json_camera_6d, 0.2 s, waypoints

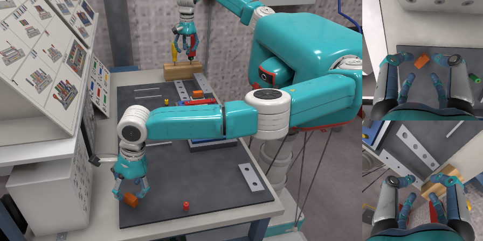R 23 -316 1159, 0 80 60, -19 -59 79, 42, tips 0 -28 123, 29 0 123, 0 28 123, -28 0 123. L -140 182 700, -18 81 56, -85 -42 34, 50, tips 0 32 123, 32 0 123, 0 -32 123, -32 0 123. Base. Camera 636, 1 -80 -60
{"right": {"position": [0.023, -0.316, 1.159], "rotation": [-0.982, 0.111, -0.154, -0.190, -0.587, 0.787], "gripper": 0.042, "thumb": [0.000, -0.028, 0.123], "index": [0.029, 0.000, 0.123], "middle": [0.000, 0.028, 0.123], "ring": [-0.028, 0.000, 0.123]}, "left": {"position": [-0.140, 0.182, 0.700], "rotation": [-0.503, 0.411, -0.760, -0.846, -0.415, 0.335], "gripper": 0.050, "thumb": [0.000, 0.032, 0.123], "index": [0.032, 0.000, 0.123], "middle": [0.000, -0.032, 0.123], "ring": [-0.032, 0.000, 0.123]}, "base": [0.000, 0.000, 0.000]}

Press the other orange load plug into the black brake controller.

{"right": {"position": [0.023, -0.316, 1.159], "rotation": [-0.982, 0.111, -0.154, -0.190, -0.587, 0.787], "gripper": 0.042, "thumb": [0.000, -0.028, 0.123], "index": [0.028, 0.000, 0.123], "middle": [0.000, 0.028, 0.123], "ring": [-0.028, 0.000, 0.123]}, "left": {"position": [-0.139, 0.199, 0.710], "rotation": [-0.510, 0.402, -0.760, -0.839, -0.424, 0.339], "gripper": 0.050, "thumb": [0.000, 0.032, 0.123], "index": [0.032, 0.000, 0.123], "middle": [0.000, -0.032, 0.123], "ring": [-0.032, 0.000, 0.123]}, "base": [0.000, 0.000, 0.000]}
